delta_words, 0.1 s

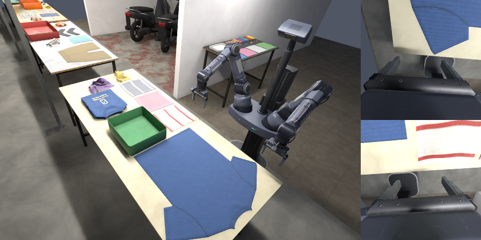R 211 879 1268, 0 100 0, -66 0 75, 110. L 618 899 763, 0 100 0, -65 0 76, 110. Base. Camera 1045, 5 64 76, 100 -8 0

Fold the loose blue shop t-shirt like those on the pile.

R left 6 down 12 near 15 ccw 9 close 11 L left 5 down 9 away 5 cw 9 close 11 B500500500
